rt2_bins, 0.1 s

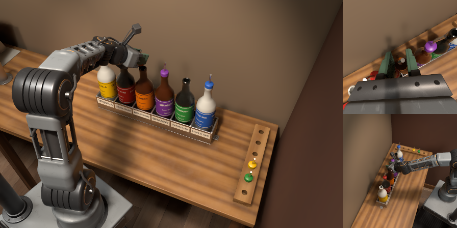R 538 166 1146, 82 -9 -57, -11 -99 0, 28. Camera -84 -461 1844, 52 40 -76, 62 -78 1

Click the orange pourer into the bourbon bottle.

0 130 128 126 128 128 128 212
